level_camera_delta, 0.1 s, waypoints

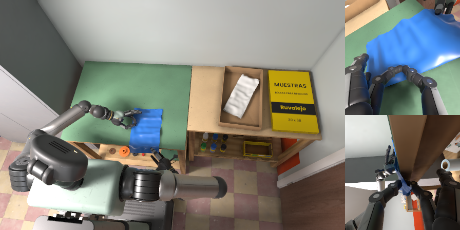R -206 1352 409, -63 0 77, 0 100 1, 0, tips 0 -9 147, 23 80 144, 0 7 149, -23 86 142. L -328 1331 581, 76 64 -7, -40 38 -83, 0, tips 0 7 144, 23 -79 144, 0 -5 146, -23 -80 144. Base. Camera 2150, -6 90 43, 100 6 0

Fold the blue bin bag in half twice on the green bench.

R500498500500501500500t500514494i500497502m500480490r500502499 L500501500501501500500t500492497i500501501m500513494r500501500 B500500500
